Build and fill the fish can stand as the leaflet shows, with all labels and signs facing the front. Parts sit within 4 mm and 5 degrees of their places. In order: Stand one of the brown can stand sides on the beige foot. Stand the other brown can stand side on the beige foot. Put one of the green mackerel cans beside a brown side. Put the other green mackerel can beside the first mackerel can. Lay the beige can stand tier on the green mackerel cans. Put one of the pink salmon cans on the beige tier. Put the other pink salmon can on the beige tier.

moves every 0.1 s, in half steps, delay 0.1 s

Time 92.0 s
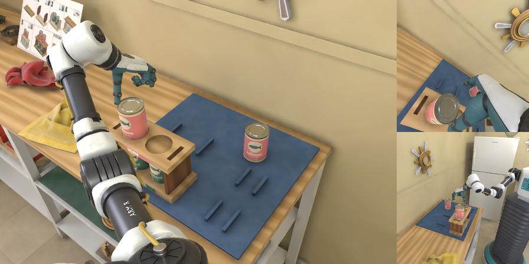C542 R456647449501600499567500574095t515492624i524602626m506602625r490541565l478540558e457638363

R599540507501480502500l500499501
R597540506501478502500
R596538507502478499500
R597540509502480499500
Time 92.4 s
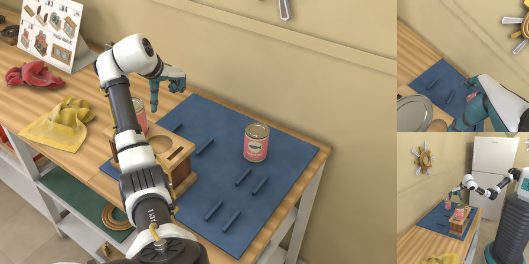C542 R478657451500600499554501584095t515492624i524602626m506602625r490541566l478539560e473650363

R597540509500480500500
R599540507500480500500
R599540507501480502500
R597540509501480502500
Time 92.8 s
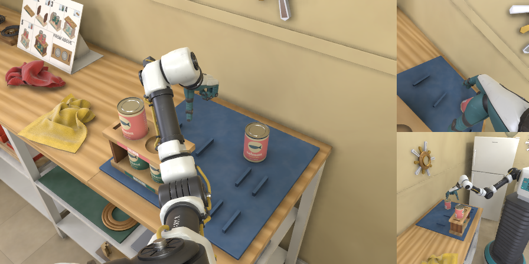C542 R500666454501600499541500591095t515492624i524602626m506602625r490541566l478539560e493657362

R597538509502480499500
R596540507502480499500
R596540507501482502500
R596538507501482502500
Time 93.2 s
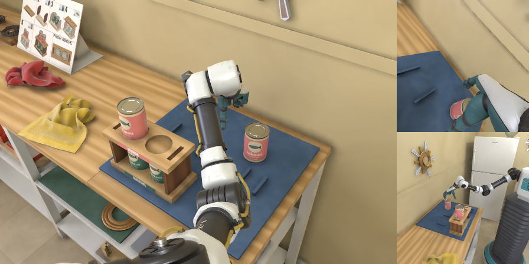C542 R521676456501600499526500597095t515492624i524602626m506602625r490541566l478539560e512657358

R589536507502482499500
R563534503502486499500
R536528501500492500500
R513516499
